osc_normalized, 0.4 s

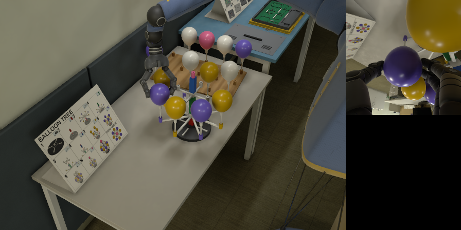R 829 -147 1003, -25 37 -90, -78 -62 -4, 86, tips 0 -57 176, 15 51 178, -15 51 178. Base. Camera 217 1142 2138, 29 -69 -67, -92 -39 -1

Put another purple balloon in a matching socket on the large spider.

[0.002, 0.004, 0.008, 0.000, 0.000, 0.000, -0.10, 0.000, -0.078, 0.002, 0.000, 0.064, 0.003, 0.000, 0.063, 0.005, 0.000, 0.000, 0.000]
